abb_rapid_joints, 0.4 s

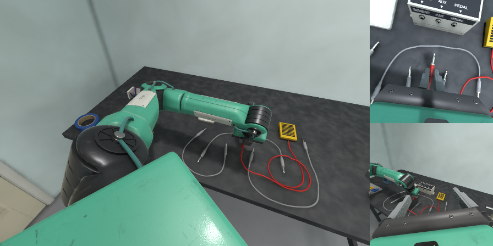R joints 36 22 -21 133 -121 67 -13, 516 -31 332, 48 86 -18, 87 -43 26, 110. L joints 58 53 -69 117 -131 96 95, 556 298 53, 30 23 -92, 60 -80 -1, 11. Torso joints 600. Camera 101 69 595, 40 59 -70, 83 -56 0
T_ROB_R: MoveAbsJ [35.8,22.2,-21.0,133.1,-120.6,66.6,-13.1], vmax, fine, tool0;
T_ROB_R: g_MoveTo 110.0;
T_ROB_L: MoveAbsJ [58.1,53.4,-69.4,117.5,-131.5,95.9,94.8], vmax, fine, tool0;
T_ROB_L: g_MoveTo 11.1;
Set_torso [600.2];

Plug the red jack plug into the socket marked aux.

T_ROB_R: MoveAbsJ [35.9,22.2,-21.0,133.1,-120.5,66.6,-13.1], vmax, fine, tool0;
T_ROB_L: MoveAbsJ [60.2,54.8,-69.4,108.8,-130.3,89.6,86.0], vmax, fine, tool0;
T_ROB_L: g_MoveTo 0.5;
